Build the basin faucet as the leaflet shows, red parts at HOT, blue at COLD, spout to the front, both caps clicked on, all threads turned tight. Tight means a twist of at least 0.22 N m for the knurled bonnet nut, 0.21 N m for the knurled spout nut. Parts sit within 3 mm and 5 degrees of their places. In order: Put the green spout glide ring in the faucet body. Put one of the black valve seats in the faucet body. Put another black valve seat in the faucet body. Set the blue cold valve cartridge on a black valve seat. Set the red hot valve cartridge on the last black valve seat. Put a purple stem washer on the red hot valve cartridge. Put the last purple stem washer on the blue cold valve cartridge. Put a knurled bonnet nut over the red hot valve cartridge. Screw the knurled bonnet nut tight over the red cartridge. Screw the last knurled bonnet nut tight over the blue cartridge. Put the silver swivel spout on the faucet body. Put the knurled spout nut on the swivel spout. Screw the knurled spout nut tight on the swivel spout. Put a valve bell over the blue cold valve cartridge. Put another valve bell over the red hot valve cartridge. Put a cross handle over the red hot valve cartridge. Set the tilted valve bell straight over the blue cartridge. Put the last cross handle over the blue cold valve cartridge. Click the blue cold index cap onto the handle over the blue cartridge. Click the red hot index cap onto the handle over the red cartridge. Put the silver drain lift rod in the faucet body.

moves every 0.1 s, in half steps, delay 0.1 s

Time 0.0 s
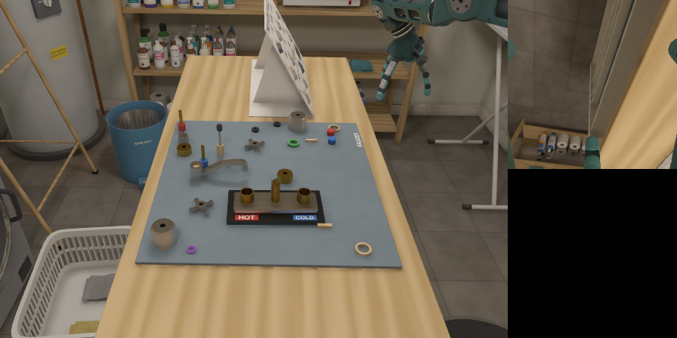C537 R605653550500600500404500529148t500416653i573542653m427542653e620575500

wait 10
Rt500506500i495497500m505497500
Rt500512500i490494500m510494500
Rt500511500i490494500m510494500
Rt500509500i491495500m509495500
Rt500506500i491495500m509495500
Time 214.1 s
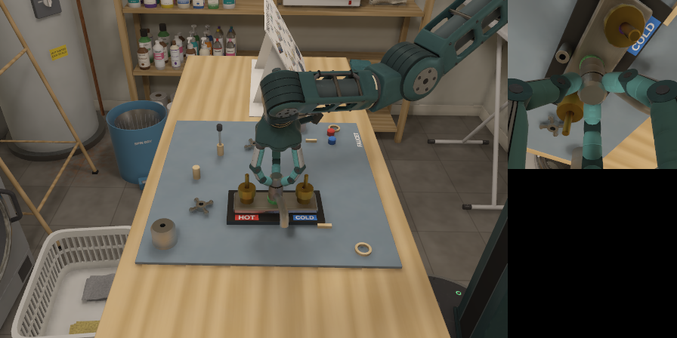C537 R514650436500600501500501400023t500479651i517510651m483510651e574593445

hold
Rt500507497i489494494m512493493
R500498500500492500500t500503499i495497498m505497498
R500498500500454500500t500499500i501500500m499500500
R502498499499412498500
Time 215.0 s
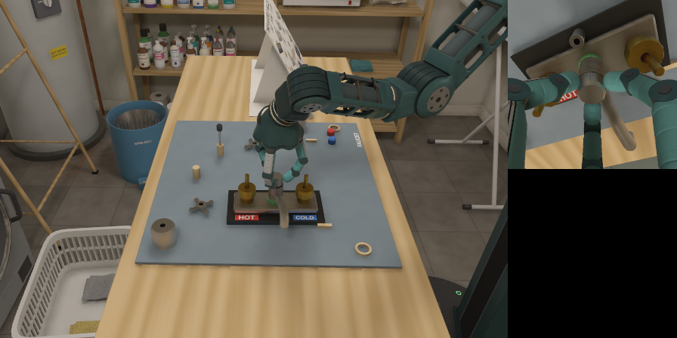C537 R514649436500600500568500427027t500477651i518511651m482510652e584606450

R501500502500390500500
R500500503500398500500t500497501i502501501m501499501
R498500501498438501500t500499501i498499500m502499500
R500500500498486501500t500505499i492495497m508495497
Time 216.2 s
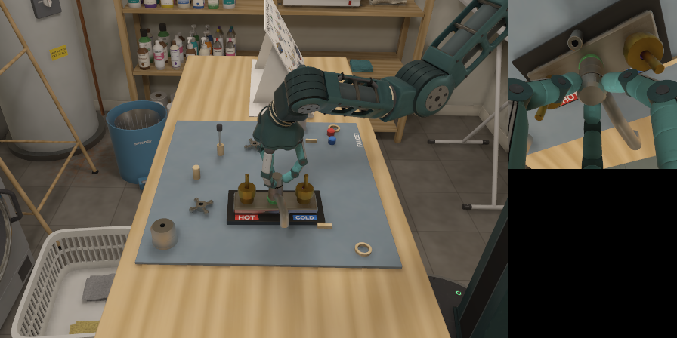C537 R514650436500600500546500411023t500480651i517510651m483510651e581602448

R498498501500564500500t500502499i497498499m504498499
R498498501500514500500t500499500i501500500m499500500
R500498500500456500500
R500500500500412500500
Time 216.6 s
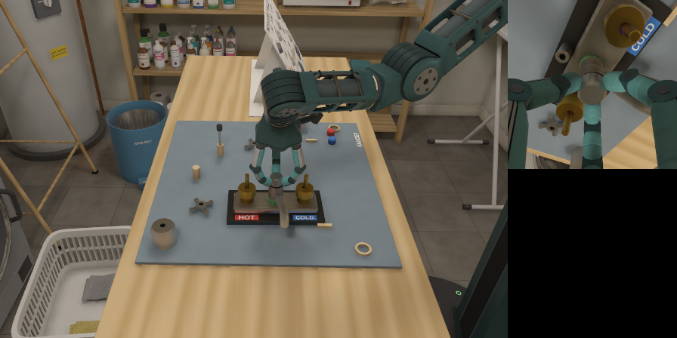C537 R514650436500600500502500400025t500479651i518510652m482510652e574594445

R500500500500394500500
R501500502500392500500
R501500502500392500500t500501499
R501500502500390500500i498499499
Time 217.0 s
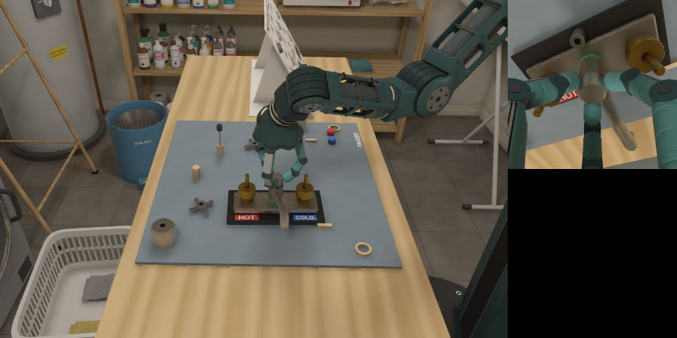C537 R514649436500600500568500427027t500478651i519511651m482511652e584606449

R501500502500390500500t500502499
R500500503498400501500t500497501i501501500m499500500
R498500501498438501500t500502500i496497499m506497498
R500500500500486500500t500507498i489494496m512493495
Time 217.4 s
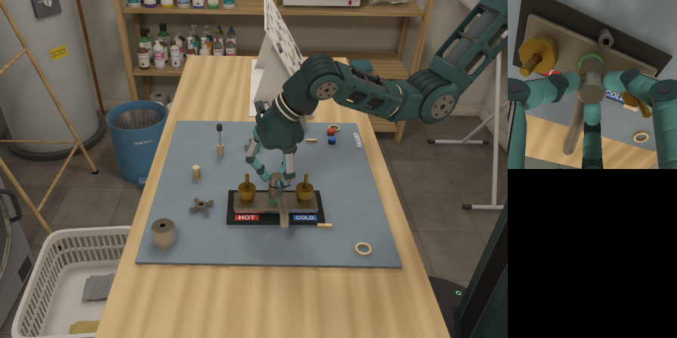C537 R514649436500600500600500499027t500478651i519511651m482511652e591612457

R502502499500542500500t500511496i485491493m516491492
R500500500500588500500t500507497i489493494m513493493
R500500500500606500500i488493494
R500500500500610500500t500508496i487493493m514492492
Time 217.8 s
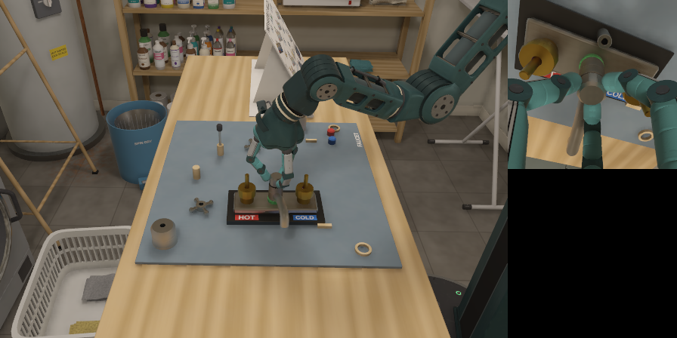C537 R514650436500600500597500475023t500480651i517510651m483510652e590611455

R499498498500610500500t500508497
R499498498500610500500
R499498498500608500500
R500498500500600500500
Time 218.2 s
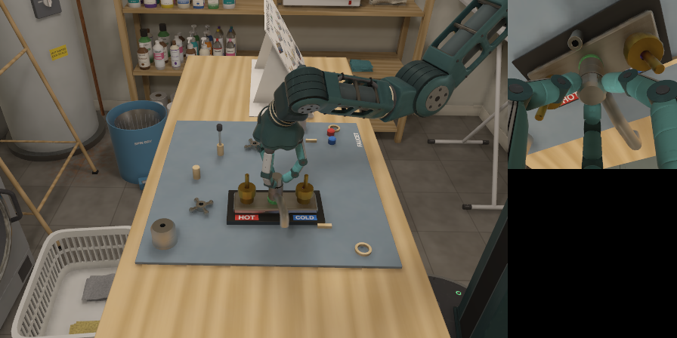C537 R514650436500600500546500411023t500480651i517510651m483510651e581602448

R500498500501562502500
R500498500501522502500
R500498500500504500500t500505497i490494495m512493494
Rt500504498i492496496m510494495
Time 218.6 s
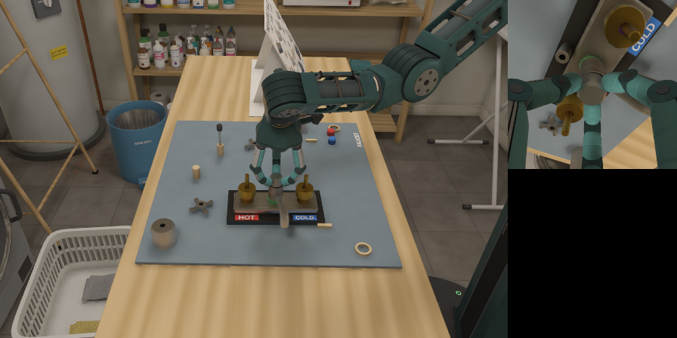C537 R514650436499600501500501400023t500480651i517510651m483510651e575594445

hold
Rt500503499i494497498m507496497
Rt500501500i498499499m503499499
R500498500500492500500t500499500i499500500m499500500
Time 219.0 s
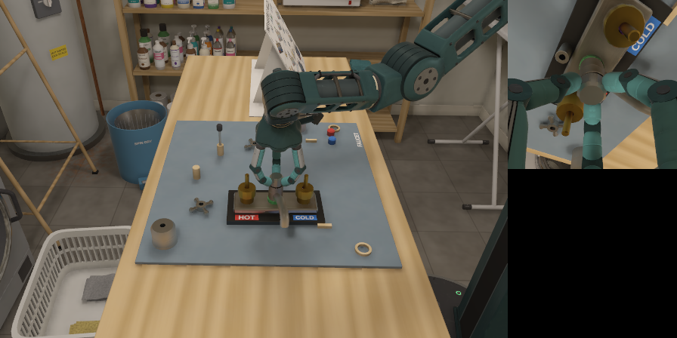C537 R514650436500600501500501400024t500479651i517510651m483510652e574593445

R500500500500454500500i500500499
R500500500500412500500i499500500
R501500502500394500500
R501500502500392500500t500501500
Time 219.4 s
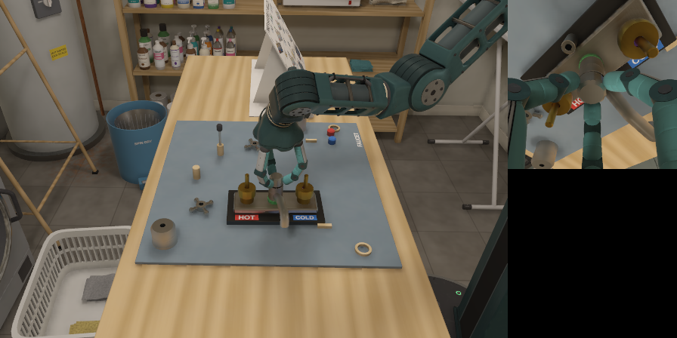C537 R514650436500600500543500410027t500477651i519511651m482511652e579600447

R501500502500392500500t500502499i498499499
R501500502500392500500
R501500502500392500500
R498500501500398500500t500498501i499500500
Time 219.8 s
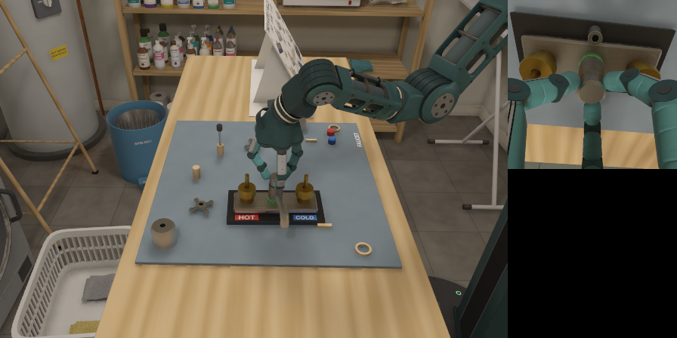C537 R514650436500600500595500470026t500478651i518510651m482511652e589610453

R498500501500436500500t500502500i495497499m506497498
R500500500500486500500t500506498i489494495m511493495
R500502500500544500500t500511496i485491492m516491492
R500500500500588500500t500509496
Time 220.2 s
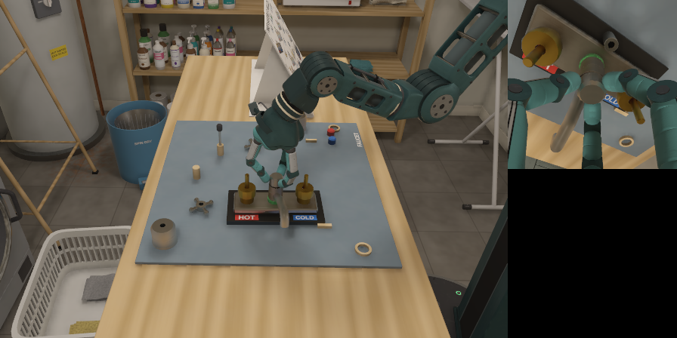C537 R514650436500600501600500501024t500479651i517510651m483510651e591613457

R500500500500606500500t500506498i489494495m512493494
R500500500500608500500t500507497i488493494m513492493
R500498500500608500500t500508496i487493493m514492492
R499498498500610500500
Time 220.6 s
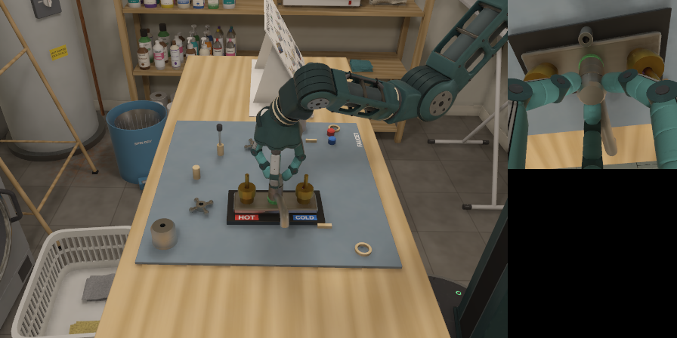C537 R514650436500600500572500430023t500479651i516510651m483510651e586608451

R499498498500610500500
R500498500501600502500t500506498i490494496m511494495
R500498500501562502500t500502500i497498499m504498499
R498498501500516500500t500499500i501500500m499500500
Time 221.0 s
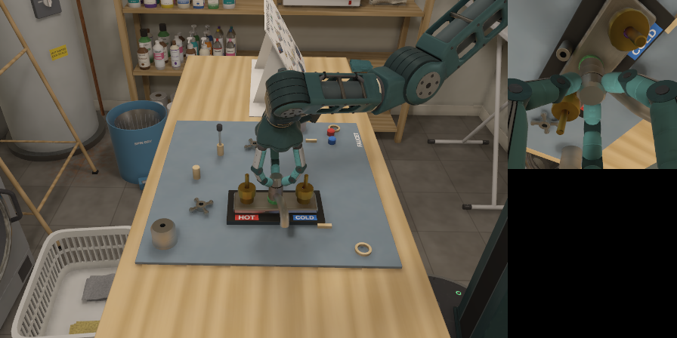C537 R514650436500600500504500400023t500479651i517510651m483510651e576596446

R500498500499458498500
R500500500499412498500
R500500500500392500500
R501500502500390500500
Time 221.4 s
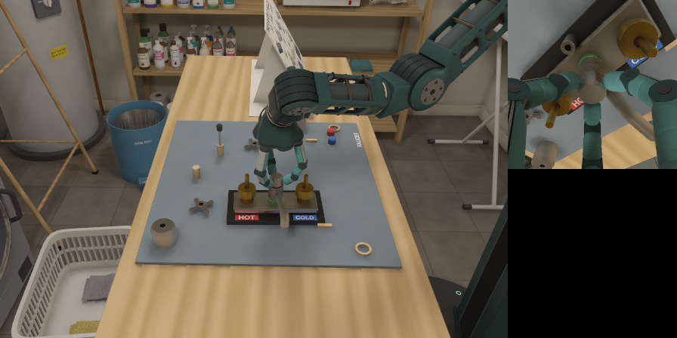C537 R514650436501600500543500409027t500478651i518511651m482511652e579599447

R501500502500392500500t500502500
R501500502498392501500i498499499
R501500502498392501500i498499499m501499500
R498500501501398502500t500498501i501500501m499500501
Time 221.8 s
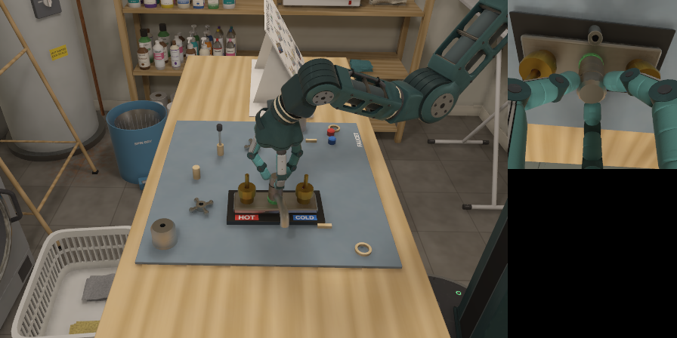C537 R514650436500600500598500480026t500478651i518511651m482510652e590611455

R498500501501436502500t500503499i495497498m505497498
R500500500500486500500t500507497i489494495m512493494
R501502502499544498500t500511495i485491492m516491491
R500500500499588498500m514492492
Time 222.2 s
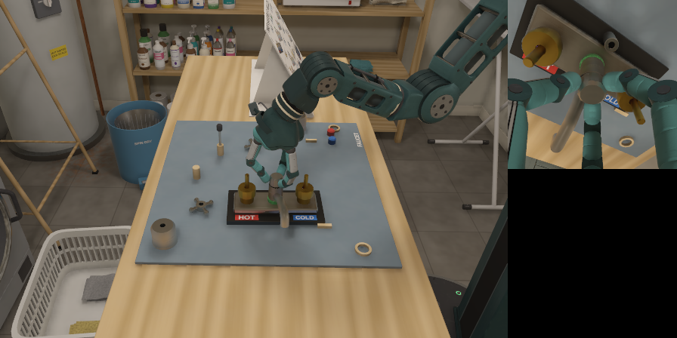C537 R514650436500600500600500502024t500479651i517510651m483510651e591613457

R500500500500606500500m514492493
R502498499501608502500t500508497
R502498499501608502500i488493494
R499498498500610500500
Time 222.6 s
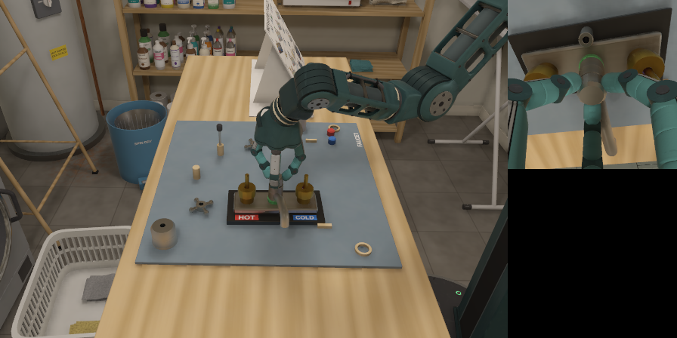C537 R514650436500600500572500430023t500479651i516509651m483510651e587608451

R499498498500610500500
R500498500500600500500
R500498500500562500500
R500498500500522500500
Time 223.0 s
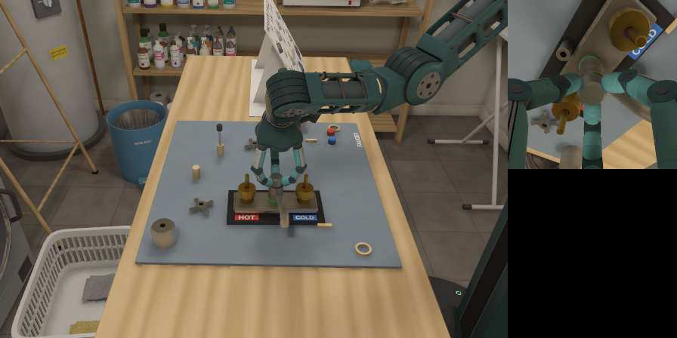C537 R514650436500600500504500400023t500479651i517510651m483510651e576596446

R500498500500504500500
hold
hold
Rt500507498i491495496m510494495
R500498500500492500500t500502499i497498498m504498498
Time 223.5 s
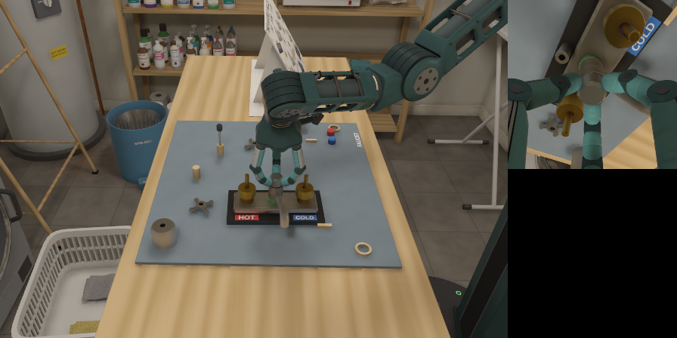C537 R514650436500600501500501400023t500479651i517510651m483510651e574593445

R500498500500454500500t500499500i501500500m499500500
R500500500499412498500
R500500500500394500500
R501500502500392500500
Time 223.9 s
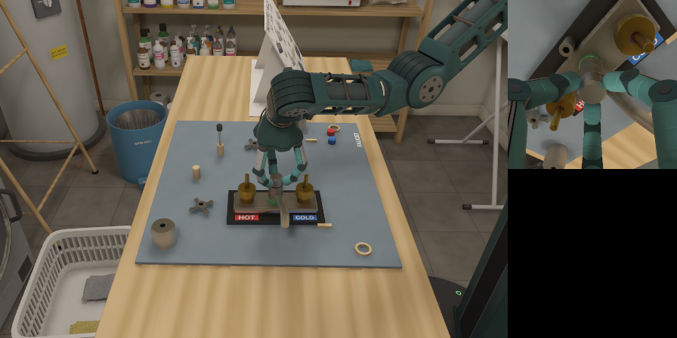C537 R514650436501600500534500406026t500478651i518511651m482510652e579599447

R501500502500392500500
R501500502500392500500i498499499
R501500502500392500500t500502499
R500500503498398501500t500497501i502501501m499501501
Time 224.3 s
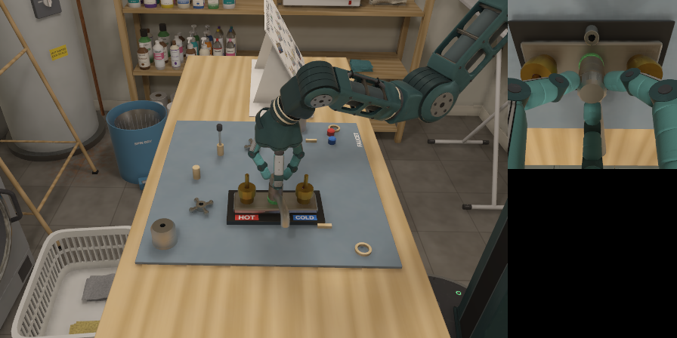C537 R514650436501600500592500461027t500477651i519511651m482510652e588610453

R498500501498436501500t500502500i496498499m505497499
R500500500500486500500t500507498i490494496m511494495
R501502502502544499500t500512495i484491492m516491491
R500502500500588500500t500507497i488493494m512493493
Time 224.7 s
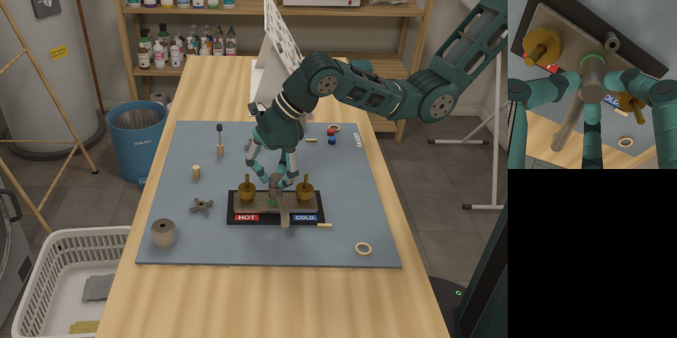C537 R514650436500600500600500506025t500479651i518510651m483510652e591613457

R500500500500606500500t500505498i492495496m510494495
R500498500500608500500t500505498i490494496m511494495
R500500500500610500500t500507497i489494494m513493493
R500500500500610500500t500509496i487493493m514492492
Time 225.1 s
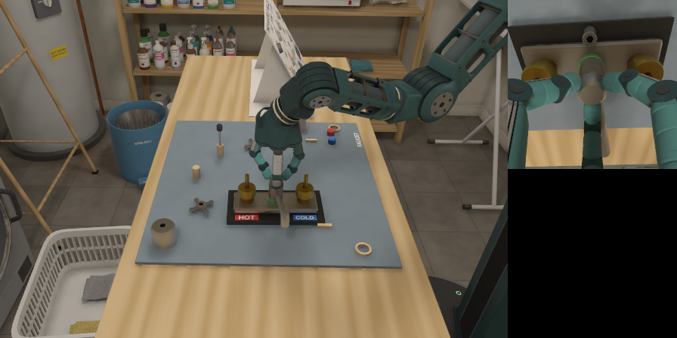C537 R514650436500600500579500438023t500479651i517510651m483510652e586608451

R499500498500608500500
R500498500501602502500t500506498i490495496m511494495
R500498500501564502500t500502500i497498499m504498499
R500498500500514500500t500499500i501500500m499500500
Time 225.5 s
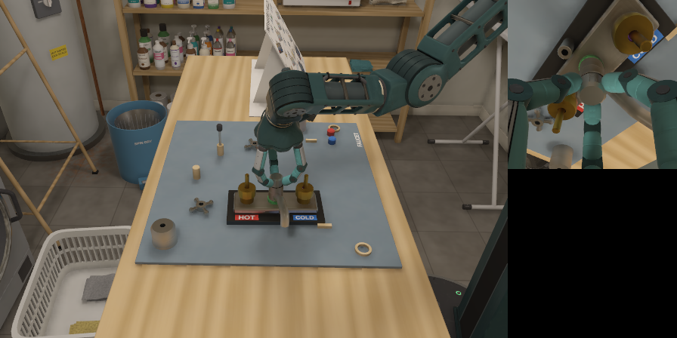C537 R514650436500600500509500400023t500480651i517510651m483510651e576596446

R500498500499456498500
R500500500500412500500
R500500500500394500500
R500500500500392500500
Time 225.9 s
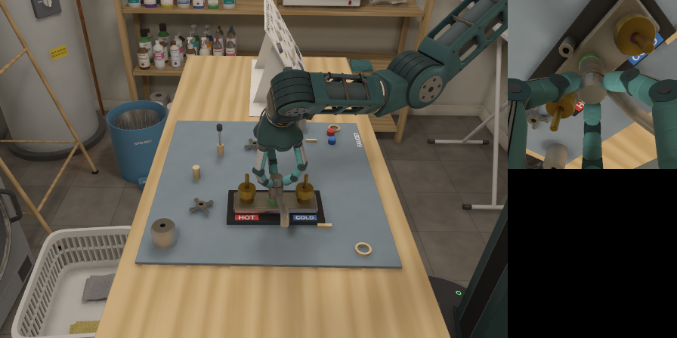C537 R514650436500600500533500406027t500478651i519511651m482511652e579600447

R501500502500392500500
R501500502500392500500
R500500500500390500500
R498500501498398501500t500498501i502501501m499501501
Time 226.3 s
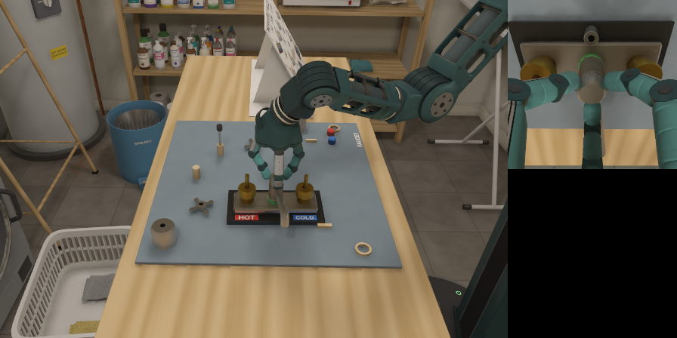C537 R514650436501600500592499460027t500478651i519511651m482511652e588610453

R500500503498438501500t500502500i496498499m505497498
R501500502500486500500t500507498i489494496m511494495
R500502500500542500500t500511496i485491493m516491492
R500500500500588500500t500508497i489494495m512493494
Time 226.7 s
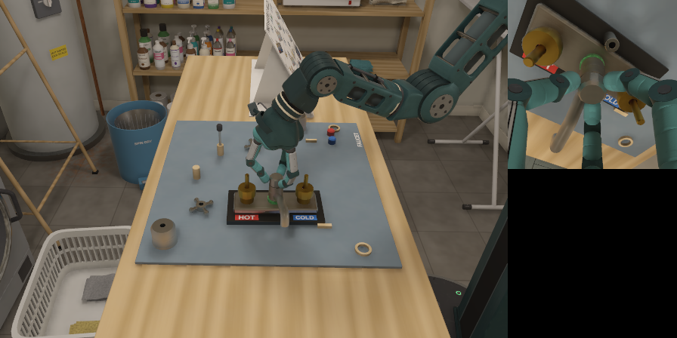C537 R514650436500600500600500506025t500479651i518510651m482510652e591613457

R502500499500606500500t500504498i492496496m509495495
R499500498500610500500t500506497i491495495m511494494
R499500498500610500500t500507497i489494495m513493494
R500498500500610500500t500509496i487493494m514492493
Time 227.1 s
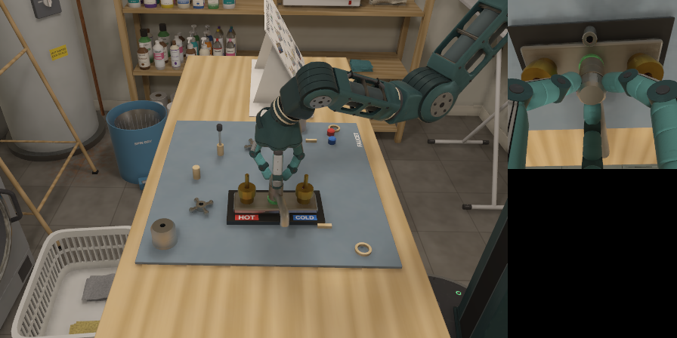C537 R514650436500600500578500438023t500479651i517510651m483510651e586608451

R500498500502608499500
R500498500502602499500
R500498500501564502500
R500498500501522502500
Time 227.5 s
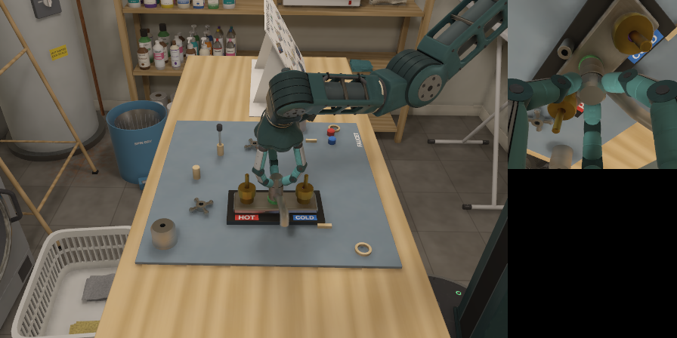C537 R514650436500600500509500400023t500480651i517510651m483510651e576596446

hold
hold
Rt500506497i491495495m511494494
R500498500500492500500t500502499i497498498m504498498
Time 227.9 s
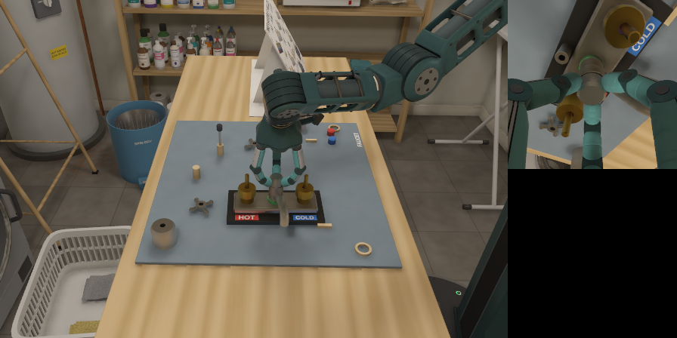C537 R514650436500600501500501400023t500480651i517510651m483510651e574594445

R500498500499454498500t500499500i501500500m499500500
R500498500499412498500
R500500500500394500500
R501500502501392502500
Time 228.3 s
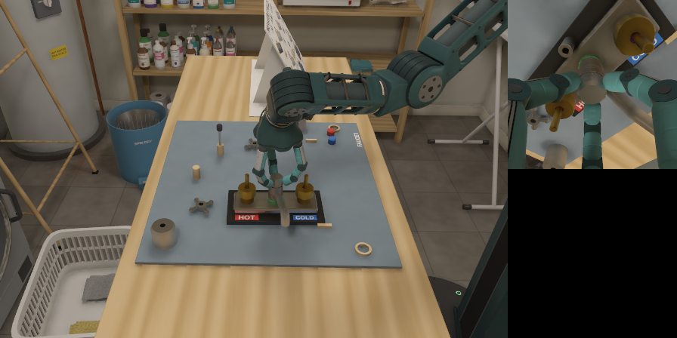C537 R514650436501600500533500406026t500478651i518511651m482510652e579600447

R501500502500392500500
R501500502500392500500
R501502502500392500500
R500502503500398500500t500497501i502501501m501499501
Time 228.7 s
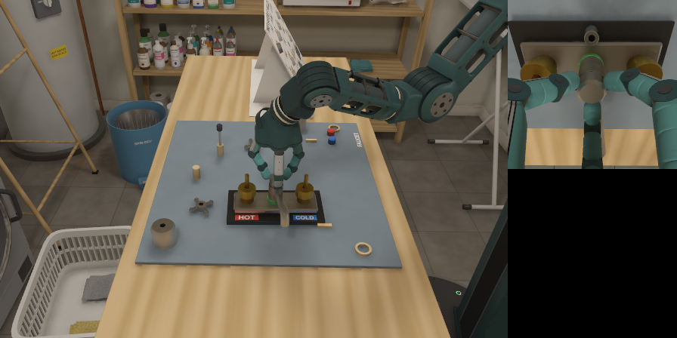C537 R514650436500600500592500460027t500477651i518511651m482511652e588610453

R498500501498436501500t500501500i498499499m503498499
R500500500498486501500t500506498i492495497m509495496
R501500502500544500500t500511496i485491493m515491492
R500500500500588500500t500510496i485492493m515491492
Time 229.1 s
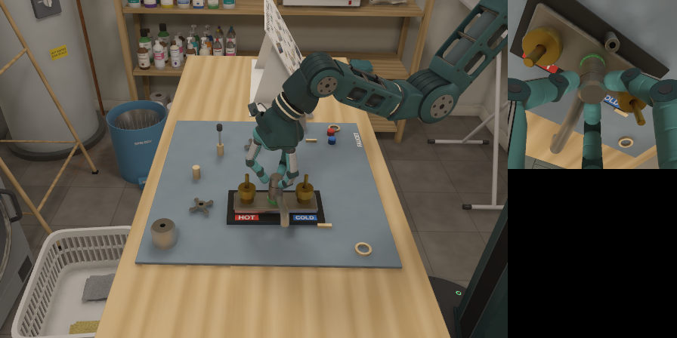C537 R514650436500600500600500506026t500478651i518511651m483510652e591613457

R500500500500606500500t500505498i492495496m509495495
R500498500500608500500t500505498i491495496m510494495
R500498500500608500500t500507497i490494495m511493494
R500498500500610500500t500509496i488493494m513492493
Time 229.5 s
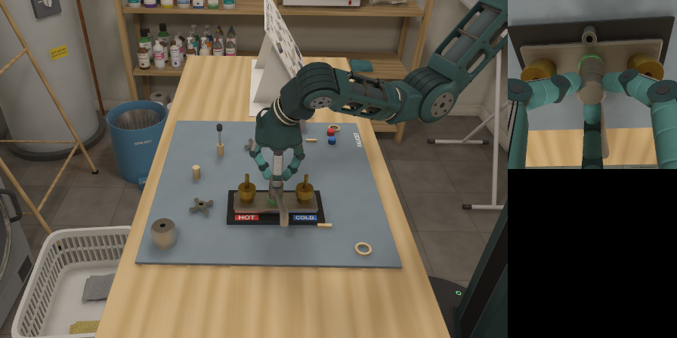C537 R514650436500600500579500438023t500479651i517510651m483510651e587608451

R500498500500610500500
R498498501502600499500t500507497i490495495m510494494
R498498501502562499500t500502499i497498498m504498498
R501498502501514502500t500499500i501500500m499500500
